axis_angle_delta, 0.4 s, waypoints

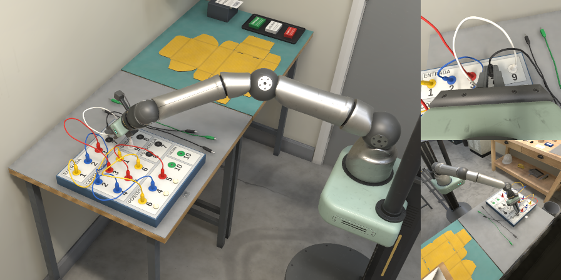R 850 267 89, 71 -8 -70, -11 -99 0, 11. Camera 0 1363 1284, 30 -68 -67, -89 -45 6

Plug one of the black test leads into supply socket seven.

position: 0.0 -0.1 -1.9; rotation: -0.32 0.91 0.25 0.1; gripper: 0.0
